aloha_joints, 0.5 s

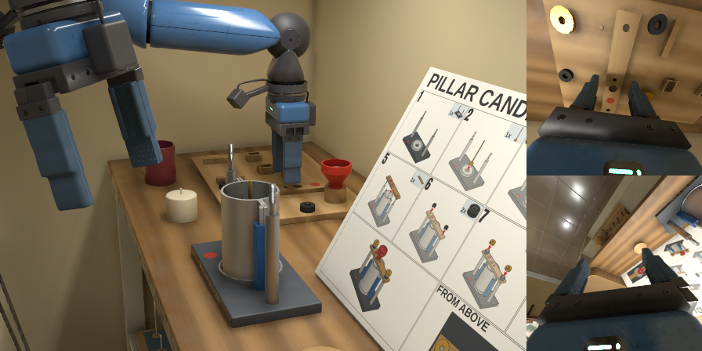R joints 23 -14 139 0 -110 7, 342 -326 1082, 23 -10 -97, 49 87 3, 94. L joints -2 25 58 0 -83 8, 579 199 900, 0 0 -100, -12 99 0, 54. Torso joints 845. Base. Camera 395 -861 1254, 13 94 -32, 99 -14 0
[-0.032, 0.441, 1.016, 0.002, -1.455, 0.147, 0.57, 0.401, -0.247, 2.423, 0.001, -1.927, 0.117, 1.00, 0.845, 0.000, 0.000, 0.000]

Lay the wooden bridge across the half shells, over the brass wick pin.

[-0.030, 0.468, 0.890, 0.002, -1.359, 0.145, 0.15, 0.401, -0.247, 2.424, 0.001, -1.927, 0.116, 1.00, 0.845, 0.000, 0.000, 0.000]
